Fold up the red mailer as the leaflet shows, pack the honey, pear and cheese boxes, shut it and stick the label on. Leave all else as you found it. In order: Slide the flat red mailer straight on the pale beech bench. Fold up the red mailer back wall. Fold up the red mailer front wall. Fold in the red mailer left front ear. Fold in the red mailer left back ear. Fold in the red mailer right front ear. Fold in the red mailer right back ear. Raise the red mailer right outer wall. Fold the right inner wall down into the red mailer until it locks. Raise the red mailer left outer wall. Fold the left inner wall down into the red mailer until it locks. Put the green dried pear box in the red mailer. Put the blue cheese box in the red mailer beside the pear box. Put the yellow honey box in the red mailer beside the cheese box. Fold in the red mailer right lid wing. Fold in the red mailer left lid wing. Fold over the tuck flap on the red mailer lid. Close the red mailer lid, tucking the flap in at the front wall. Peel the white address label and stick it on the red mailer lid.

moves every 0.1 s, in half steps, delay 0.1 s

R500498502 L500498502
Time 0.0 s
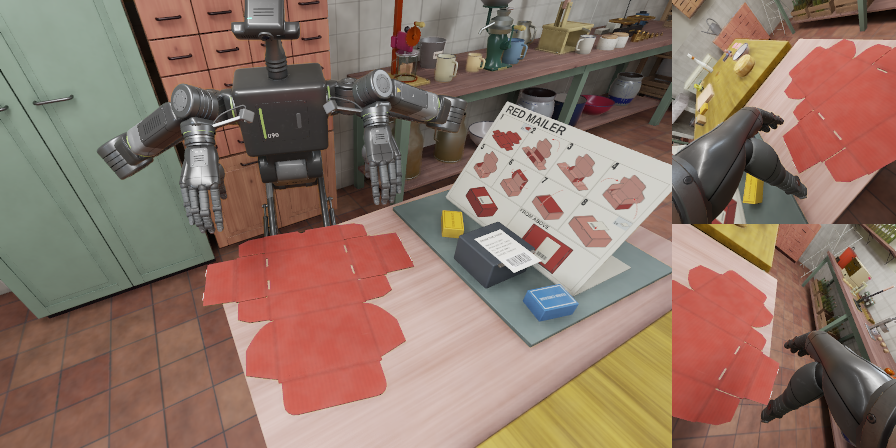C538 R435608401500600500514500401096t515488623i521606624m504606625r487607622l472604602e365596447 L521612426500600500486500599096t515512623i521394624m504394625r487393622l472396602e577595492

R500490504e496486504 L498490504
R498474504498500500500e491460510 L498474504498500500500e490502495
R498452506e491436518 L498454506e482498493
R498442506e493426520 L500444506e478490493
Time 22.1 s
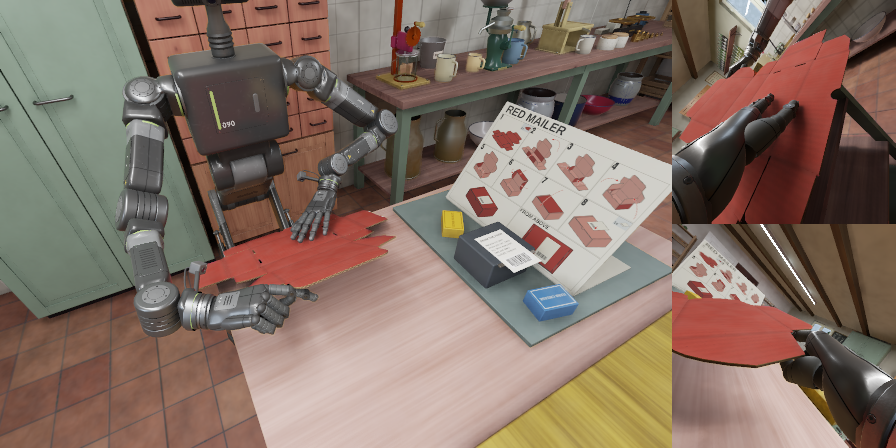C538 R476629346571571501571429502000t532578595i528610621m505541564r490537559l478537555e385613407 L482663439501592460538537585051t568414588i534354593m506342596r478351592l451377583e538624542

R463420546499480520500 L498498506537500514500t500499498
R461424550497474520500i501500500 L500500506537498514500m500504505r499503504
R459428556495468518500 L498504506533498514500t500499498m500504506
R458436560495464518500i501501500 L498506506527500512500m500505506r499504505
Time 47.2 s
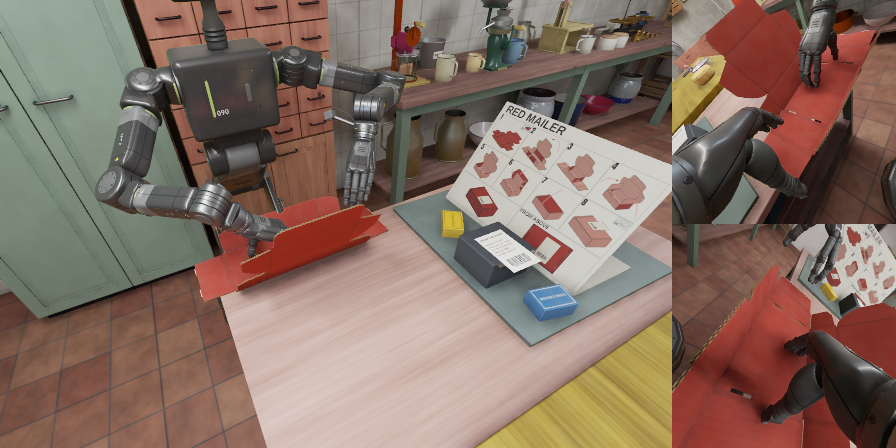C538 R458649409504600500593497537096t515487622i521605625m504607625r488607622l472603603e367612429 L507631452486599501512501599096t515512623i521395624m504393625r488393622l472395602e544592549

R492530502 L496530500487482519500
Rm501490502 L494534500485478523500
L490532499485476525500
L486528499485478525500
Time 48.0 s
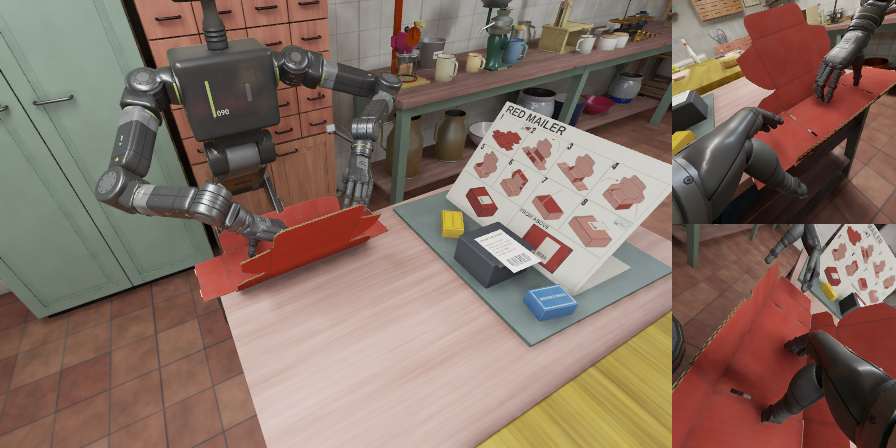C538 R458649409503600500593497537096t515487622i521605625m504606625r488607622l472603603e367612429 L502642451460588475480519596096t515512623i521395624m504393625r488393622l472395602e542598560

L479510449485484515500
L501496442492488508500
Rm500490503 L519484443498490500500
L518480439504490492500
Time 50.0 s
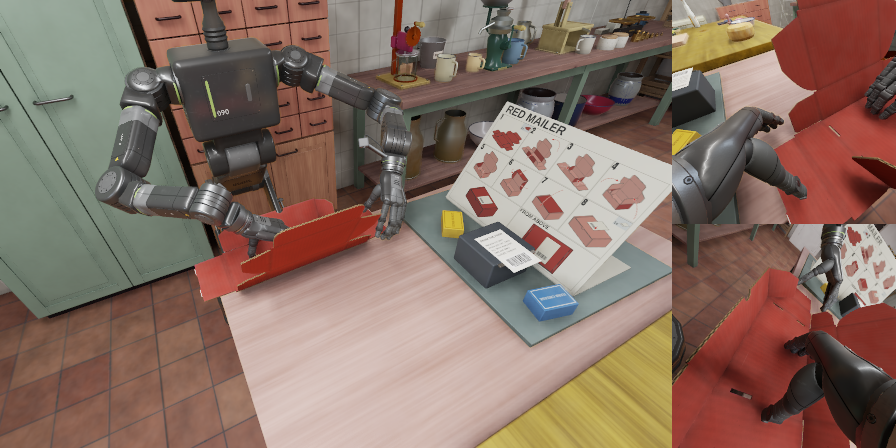C538 R458649409503600500593497537096t515488622i521605625m504606625r488607622l472603603e367612429 L523645431452587486473500596096t515512623i521395624m504393625r488393622l472395602e539606540

L478514457500508506500
L455506477
L450502503500498500500
L452494529500496498500r499501500e514492537
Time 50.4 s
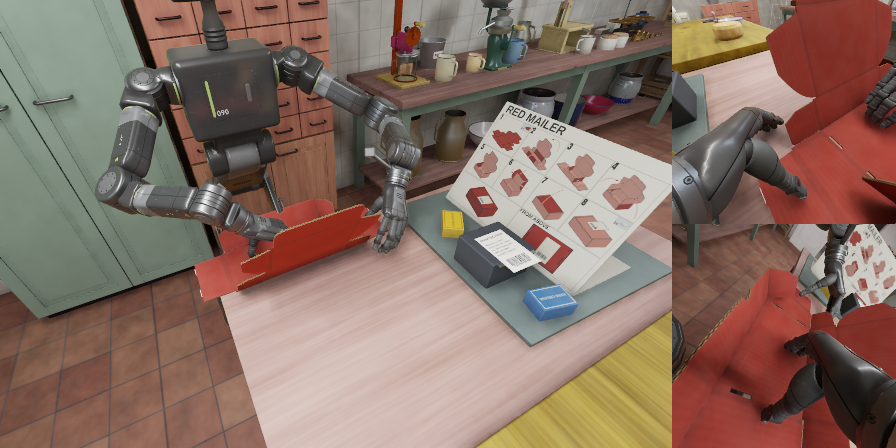C538 R458649409503600500593497537096t516488622i521605625m504606625r488607622l472603603e367612429 L519647424448585488478500598096t515512623i521395624m504393625r488392621l472395602e535609531

Rm500491502 L455486547502494498500r499502500
L451482547502490496500
L444488533504486492500
L441494509507484484500r500499500
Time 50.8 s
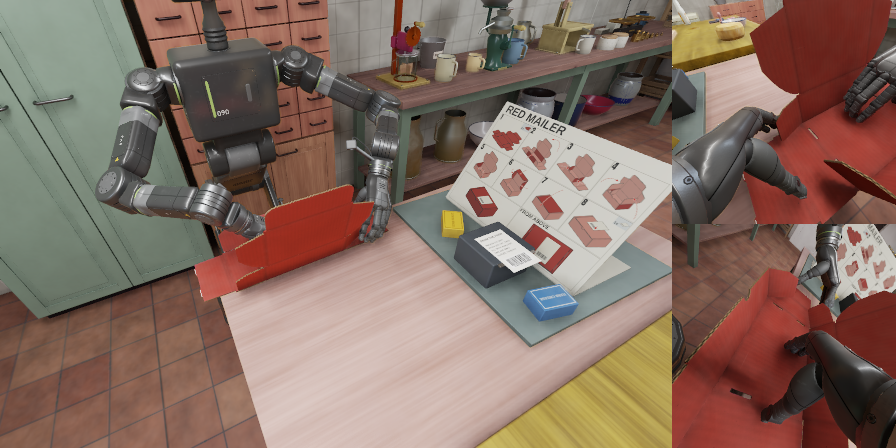C538 R459649409503600500593497537096t516488622i521605625m504606625r488607622l472603603e367612429 L510645432451586486472500596096t515512623i521394624m504393625r487394621l472395602e538607539

L445498489509484477500
L447500475512482473500
L446502469512480473500
L440502466511480475500
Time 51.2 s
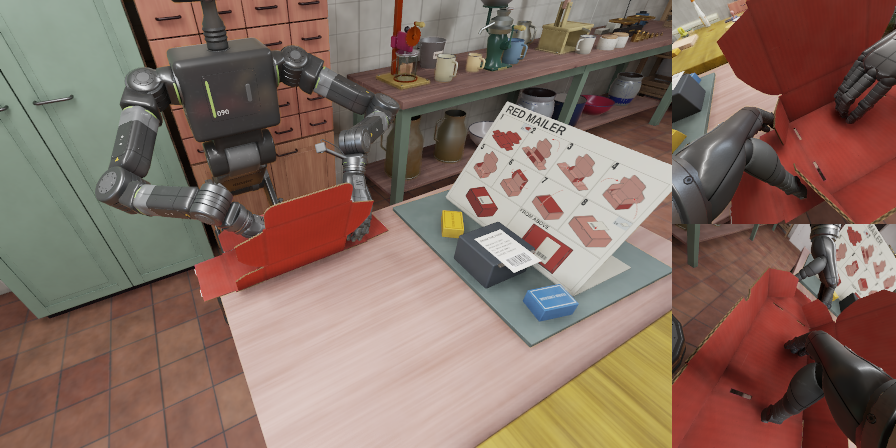C538 R458649409503600500593497537096t515488622i521605625m504606625r488607622l472603603e367612429 L499645431467593486460500592096t515512623i520394624m504393625r487393621l472395602e536608534

L436502468511480477500
L436504470511482481500
Rm501492503 L443504473511486485500
L459504478509490488500t503500500i503500500
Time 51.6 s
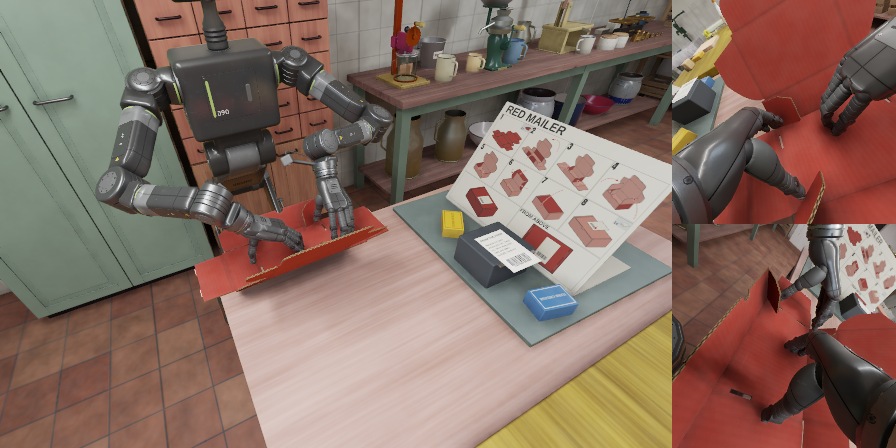C538 R459649409503600500593497537096t515488622i521605625m504606625r488607622l472603603e367612429 L489645425483598489448501585096t513512623i520395624m504393625r487393621l472395602e529611518

L475502487506496492500t503500500i503499500e480494463
Rt501503500 L488500493502498496500t503501500
Rm500492502
Li500498499
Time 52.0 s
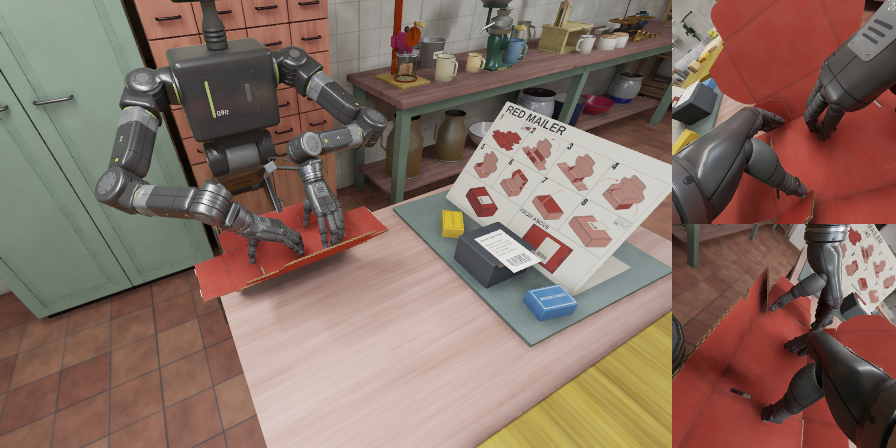C538 R458649409503600500593497537096t516489622i521605625m504607625r488607622l472603603e367612429 L484646423489599492445501583096t516512623i523395625m504393625r487393621l472395602e524611510

hold
Li499498499
Rt501503501 Lt500501499
L502502500t499501499i499495498
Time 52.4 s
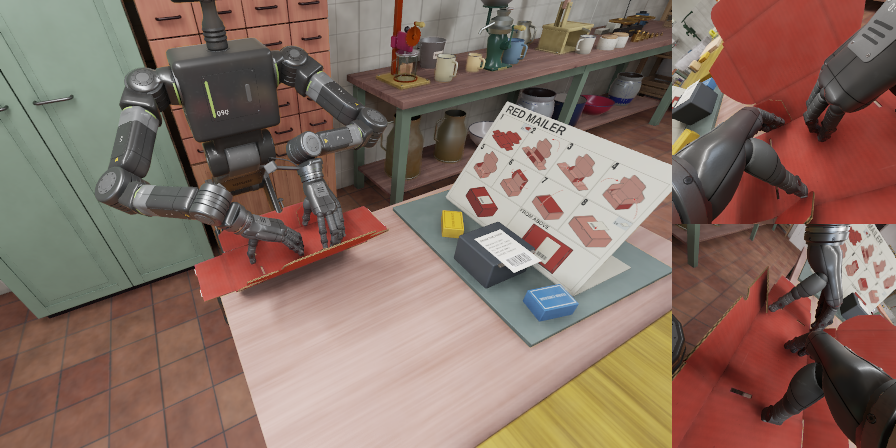C538 R458649409503600500593497537096t516489622i521605625m504607625r488607622l472603603e367612429 L484646423489599492445501583096t517512623i522397625m504393625r487393621l472395602e524611510

Rm500491503
Lt500502500i500494498
L502500500i500495498
Li500495498
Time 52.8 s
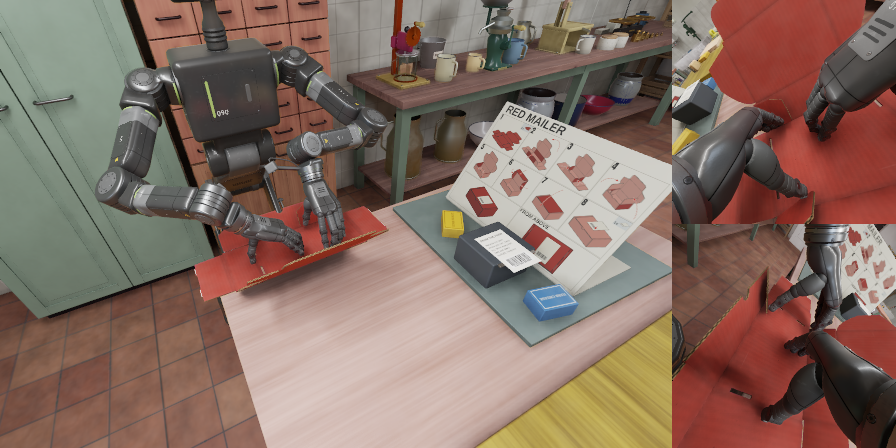C538 R458649409503600500593497537096t516489622i521605625m504606625r488607622l472603603e367612429 L484646423489599492445501583096t516513623i521394624m504393625r487393621l472395602e524611510

Lt499501499
Lt499500499
Rm500492502 L518500509498504502500t498500499i500499500
L555500527494510504500t499499500i499500500
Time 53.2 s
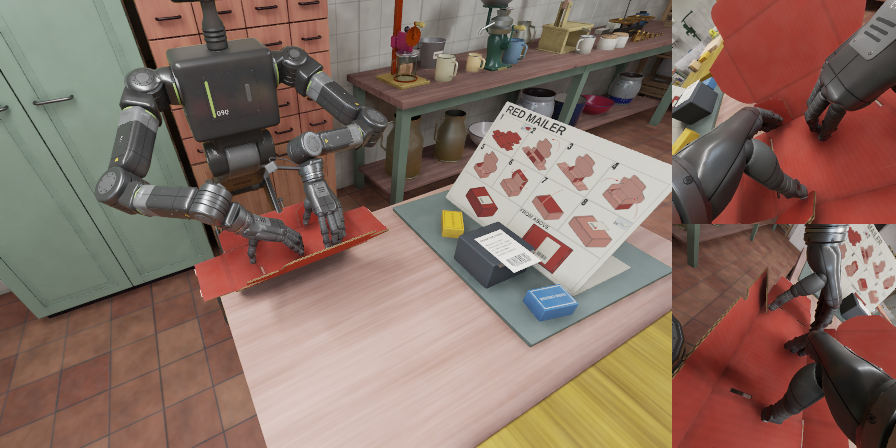C538 R458649409503600500593497537096t516489622i521605625m504606626r488607622l472603603e367612429 L484646423488599492445501583096t516513622i521391623m504393625r487393621l472395602e524611510

L578498543488518505500t500498501i500501500
L569494546486522505500t502498501i500502501
L546482539486524503500t500500501
Rm500492502 L528468532486526501500i500499500
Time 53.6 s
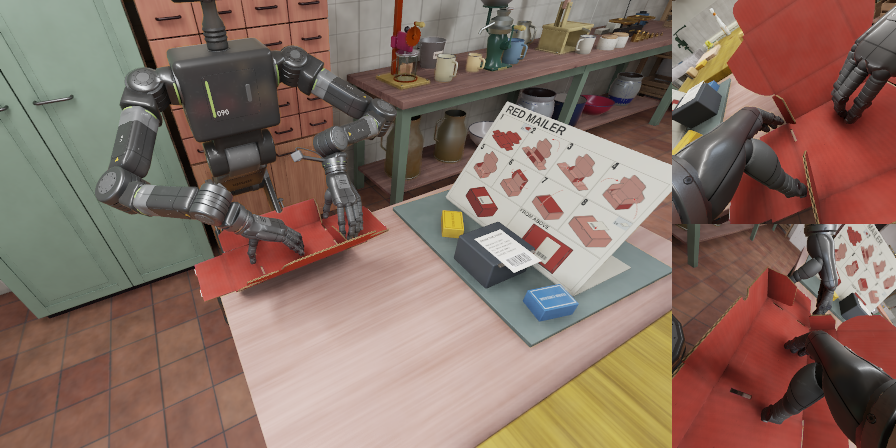C538 R458649409503600500593497537096t516489622i521605625m504606625r488607622l472603603e367612429 L497645431484598485455506589096t516511623i521395624m504393625r487393621l472395602e533610526

L514456529486528501500t499501500e531464560
L498448526488528501500e525462546
L475442523490530501500
L447436517492530502500
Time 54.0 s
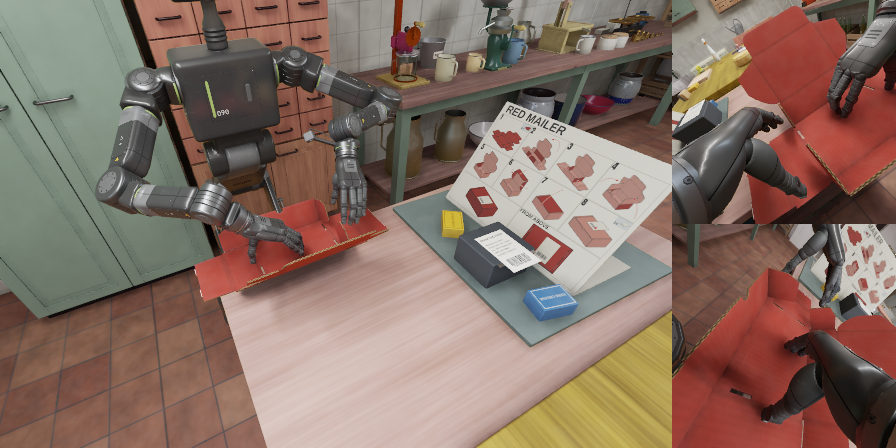C538 R458649409503600500593497538096t516488622i521605625m504606625r488607622l472603603e367612429 L499636437480596480473515595096t515512623i521394624m504393625r487393621l472395602e539604538

L443442511496526502500
L464466506
hold
hold
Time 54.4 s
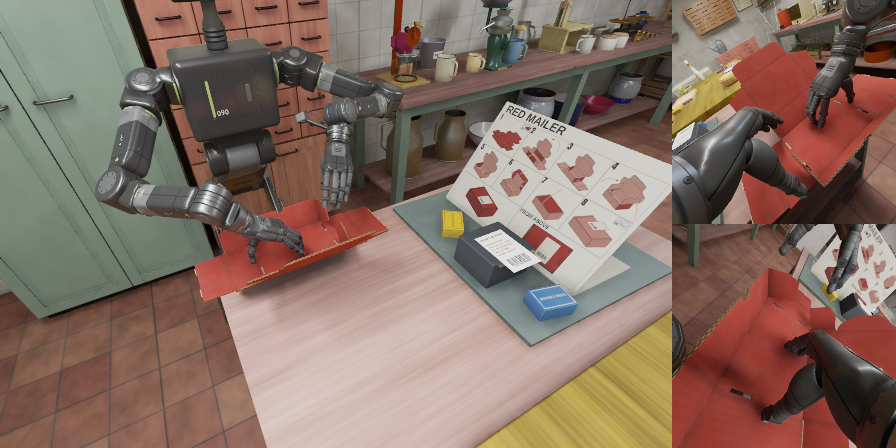C538 R458649409503600500593497538096t516489622i521605625m504606625r488607622l472603603e367612429 L490626440477595480487517598096t515512623i521394624m504393625r487393621l472395602e541600538

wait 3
L498500496
hold
L498500496
hold
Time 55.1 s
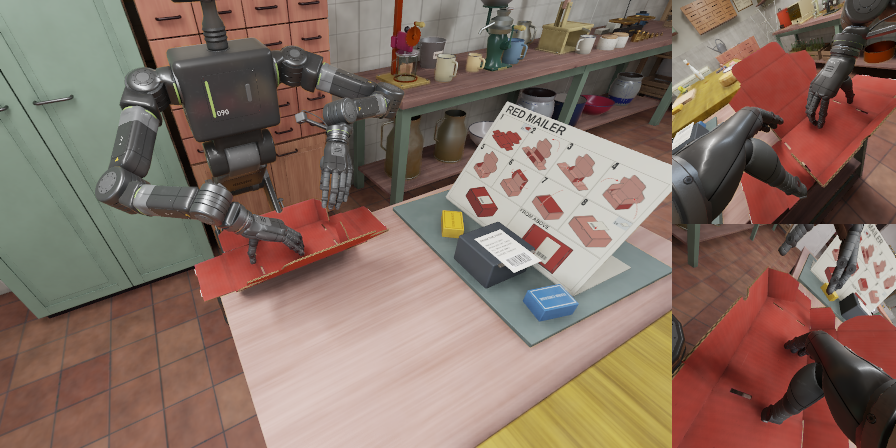C538 R458649409503600500593497538096t516489622i521605625m504606625r488607622l472603603e367612429 L490626439476595480487517598096t515512623i521394624m504393625r487393621l472395602e541600538

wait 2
Rm500493503
hold
L488500499498504500500
L448502499498512500500
L418504501496520500500
Rm500493502 L418506501496522500500
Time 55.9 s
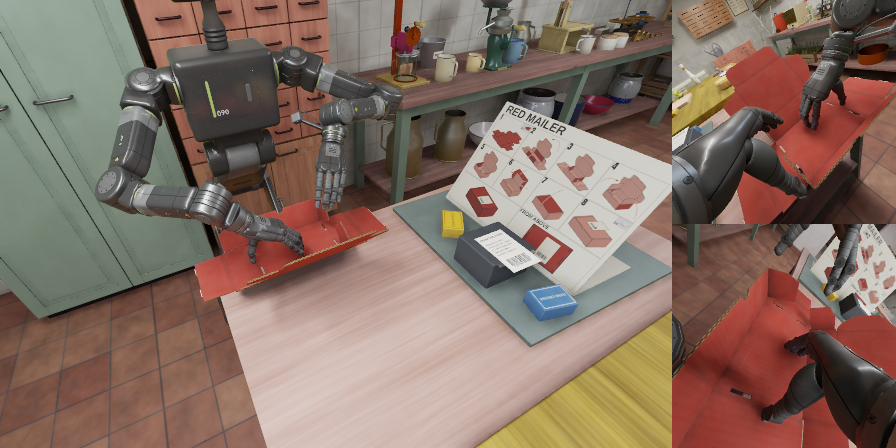C538 R458649409503600500593497537096t515489622i521605625m504606626r488607622l472603603e367612429 L484627439475595480492518598096t515512623i521394624m504393625r487393621l472395602e540601537

L444518499496520500500
L472544496498514500500
L494562494
Rt502503501 L507550488e496514508
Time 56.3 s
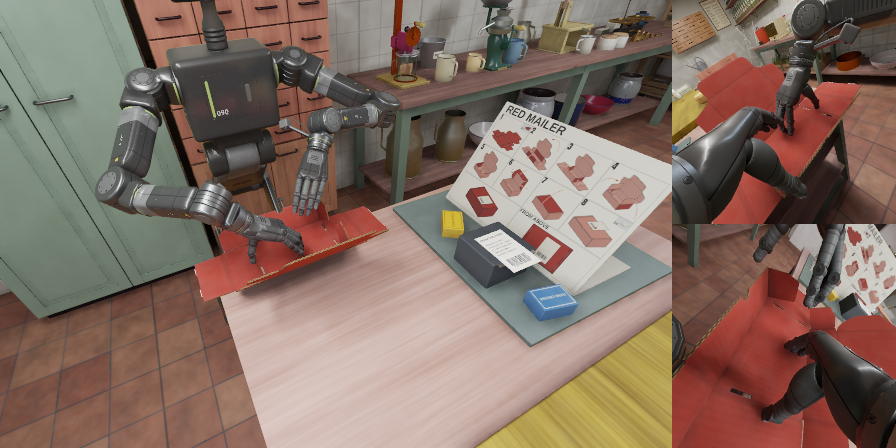C538 R458649409503600500593497538096t516489622i521605625m504606625r488607622l472603603e367612429 L474633439474595481504521598096t515512623i521394624m504393625r487393621l472395602e537605532

L511524481
L514504473
L516498471502500500500
L516500471504500500500
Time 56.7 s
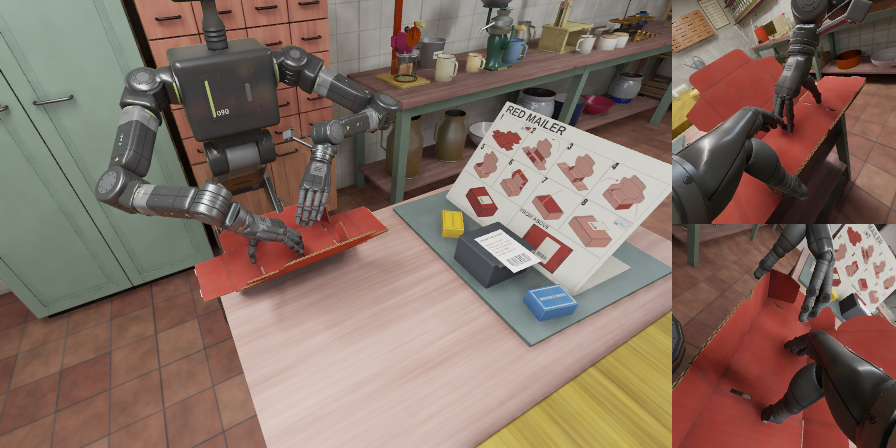C538 R458649409503600500593497538096t515488622i521605625m504606625r488607622l472603603e367612429 L476637436473595481504521598096t516513623i521394624m504393625r487393621l472395602e536607532

L511508477508500500500
Rm501493502 L505524484512500501500
L502534492514500499500t498498500
L498534498514500499500
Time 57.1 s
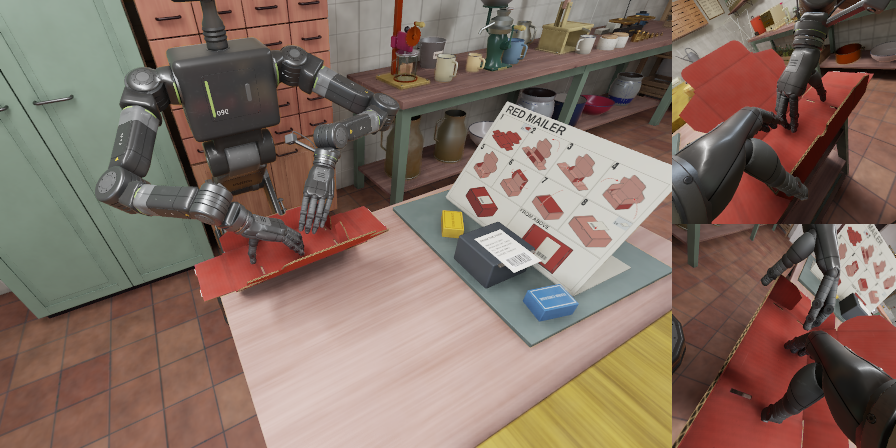C538 R458649409503600500593497538096t516489622i521605625m504606625r488607622l472603603e367612429 L477640432473596487504514599096t516513623i521394624m504393625r487393621l472395602e535606528

L496530504516500499500t498498500
L491526510518500499500
L491522512516500499500
Rt502503500m500494502 L494514508
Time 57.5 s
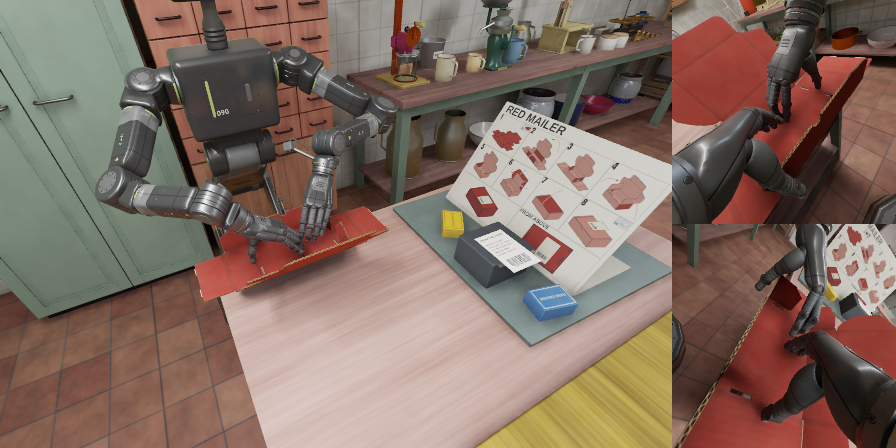C538 R458649409503600500593497537096t516489622i521605625m504606625r488607622l472603603e367612429 L476646434474597499504503600096t514511623i521394624m504393625r487393621l472395602e534607525

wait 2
Lt500499500
hold
Rm500493502 Lt501498500
Rt503503501 Lt501497501
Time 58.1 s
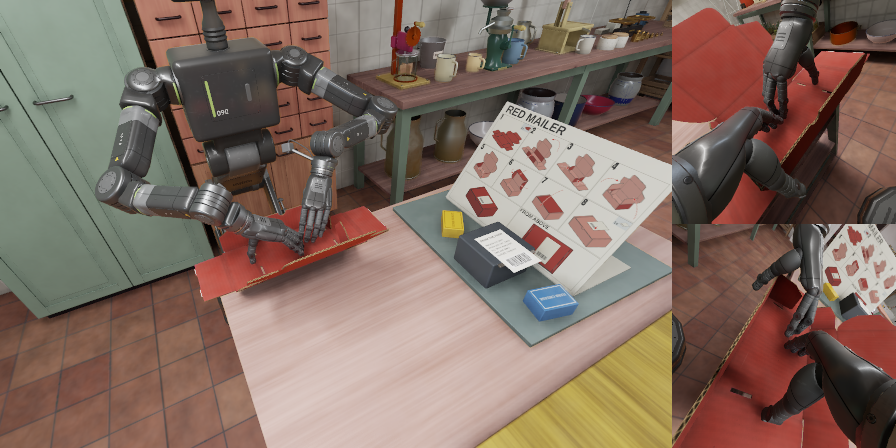C538 R458649409503600500593497538096t516489622i521605625m504607625r488607622l472603603e367612429 L476647435474597501504500600096t515510623i521394624m504393625r487393621l472395602e534607524

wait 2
Lt500498500
L502504496
L502508496
L500516498502500500500
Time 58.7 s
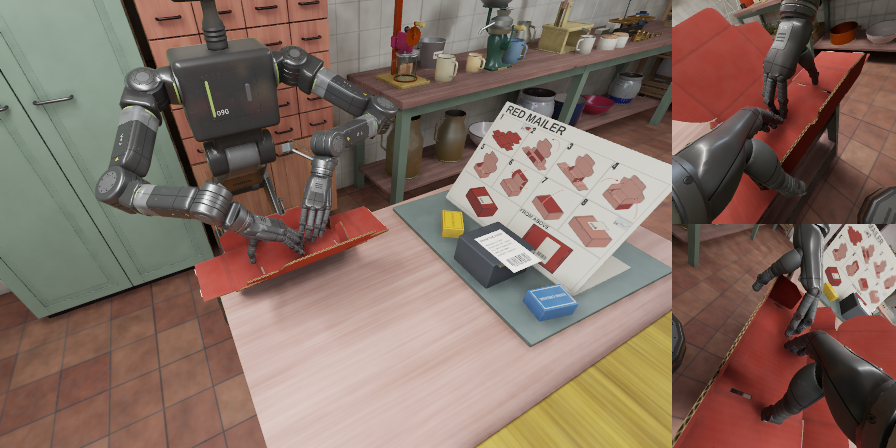C538 R458649409503600500593497538096t516489622i521605625m504606625r488607622l472603603e367612429 L476647435474597501504500600096t516508623i521394624m504393625r487393621l472395602e534607524

L500524502506500500500
L498526506508500500500
Rm501493503 L497532510512500501500
Rm501493503 L495542512516500501500m499501501
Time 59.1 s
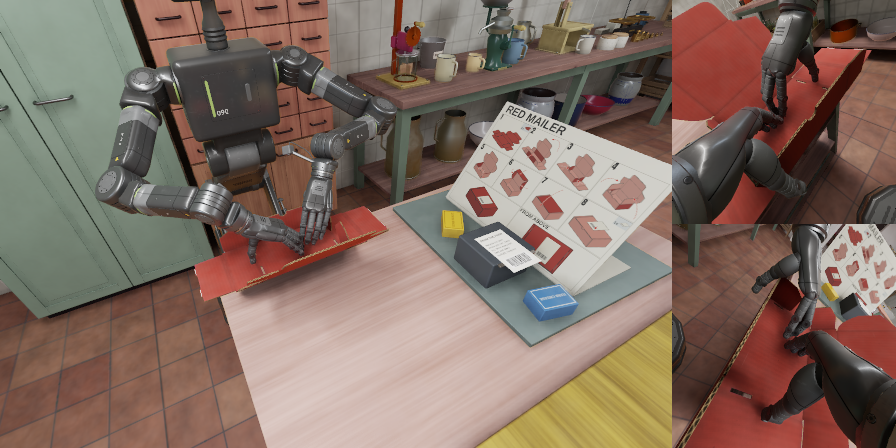C538 R458649409503600499593497538096t516489622i521605625m504607625r488607622l472603603e367612429 L476648435475597502504499600096t516508623i521394624m504392624r488392621l472395602e533607524

L495544512518500501500m499503502r500503501
Lm499504503
Lm499506504r499506502
Lm498507504r499507503
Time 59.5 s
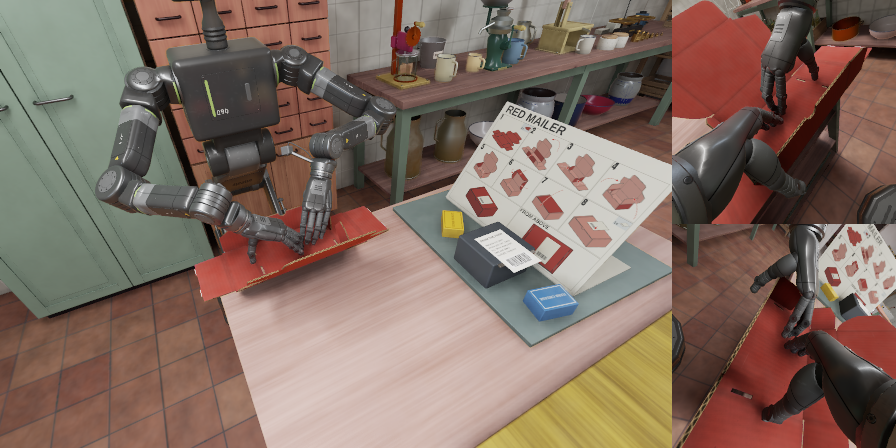C538 R458649409503600499593497537096t515489622i521605625m503607626r488607622l472603603e367612429 L476649436476597501503499600096t516508623i521394624m505389623r488389620l472395602e533608524

Lm498508505r499508503
Lm498509505r499508503
R496518500502502508500 Lm498509505r499509503
R498498500502504506500
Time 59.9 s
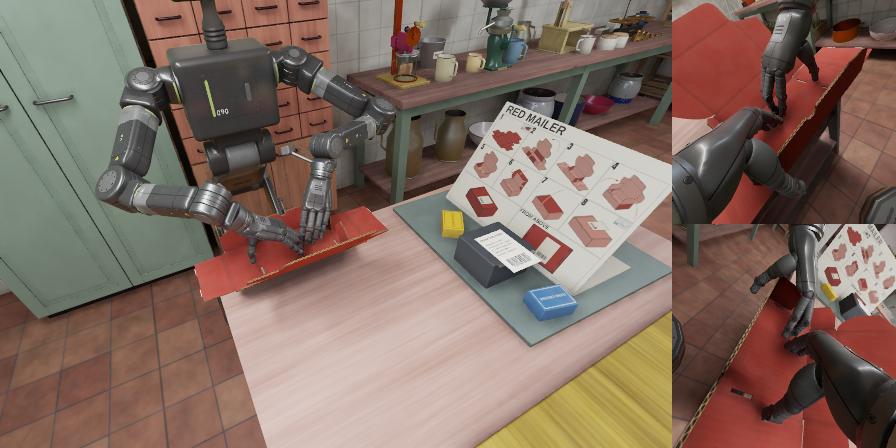C538 R458649409503600499593497537096t515489622i521605625m503607626r488607622l472603603e367612429 L476649436476597500503500600096t516508623i521394624m505390624r488391621l472395602e533608524

R494476496504514504500m502493501 Lm498510504r499508502
R488456491508526500500t498498501 Lm498510504r499508502
R469450482510536497500t497497501m500502499
R446462471514538497500t497497500m499506499 L495544512m498510504
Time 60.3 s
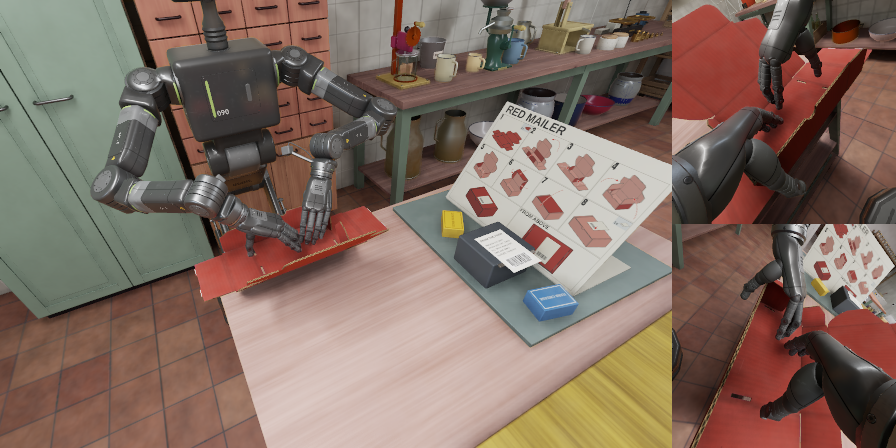C538 R457643409503600503597496525096t517490623i521605625m505600627r488607622l472603603e365611428 L476648435475597500503501600096t516508623i521394624m505392625r488393622l472395602e533608524

R426474462516538497500m499506499
R416482459518538499500m499504499 Lm498511504
R420488463518538497500
R431494474518536495500 Lm498511504
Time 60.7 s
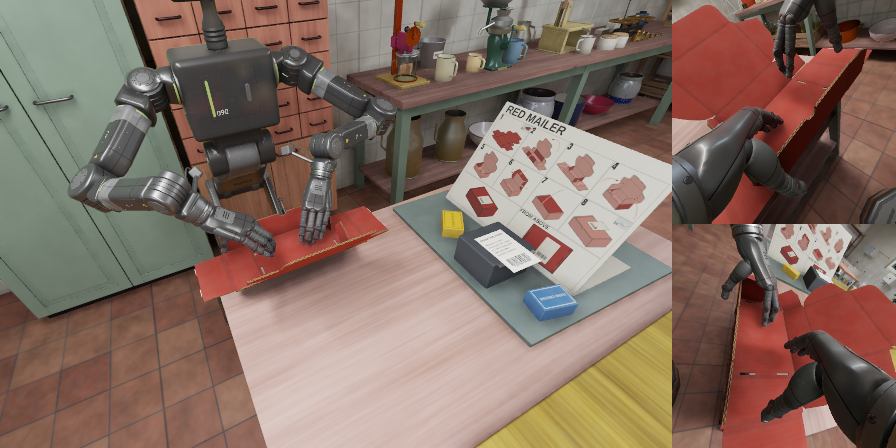C538 R442638402507599512600493497096t515488623i521605625m504606626r488607622l472603603e351610429 L476648435475597500503501600096t515508623i521394624m504392625r487393622l472395602e533608524

R445500483516536493500
R453502489515536491500 Lm498512504
R458502496515536489500e434498526
R462502500515536489500 Lr500507501
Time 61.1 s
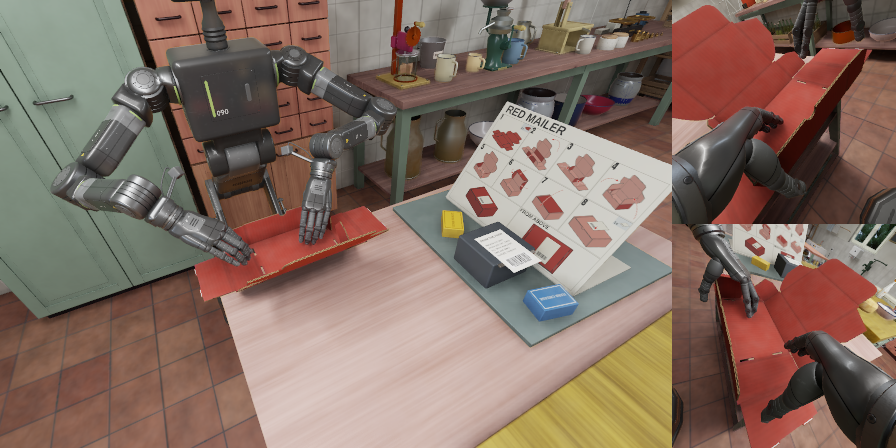C538 R431637400517596520595489471096t515488623i521605625m504607625r488607622l472603603e337611434 L476648435475597500503501600096t515508623i521394624m504392625r487393622l472395602e533608525

R466502506515536489500
R471504510515536489500 Lm498513504r500506501
R481502509512526493500
R494502504506512496500
